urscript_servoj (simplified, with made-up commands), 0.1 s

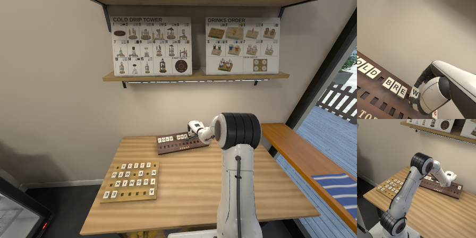R joints 7 32 107 136 29 -161, 800 -3 128, 43 8 -90, 89 14 43, 18, tips 21 39 176, 22 94 177, 9 64 89, -15 61 79, -31 60 72. Torso joints 520. Base. Camera 31 150 805, 82 -6 -57, -7 -100 0
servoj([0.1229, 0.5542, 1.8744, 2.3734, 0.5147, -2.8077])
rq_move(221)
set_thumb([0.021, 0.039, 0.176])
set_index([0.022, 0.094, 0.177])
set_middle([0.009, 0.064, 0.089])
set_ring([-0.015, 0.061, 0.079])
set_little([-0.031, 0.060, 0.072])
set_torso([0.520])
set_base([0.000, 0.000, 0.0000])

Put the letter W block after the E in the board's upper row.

servoj([0.1164, 0.5901, 1.8637, 2.4199, 0.5347, -2.8695])
rq_move(249)
set_thumb([0.022, 0.050, 0.173])
set_index([0.023, 0.084, 0.175])
set_middle([0.009, 0.063, 0.090])
set_little([-0.031, 0.059, 0.072])
set_base([0.000, 0.000, 0.0002])
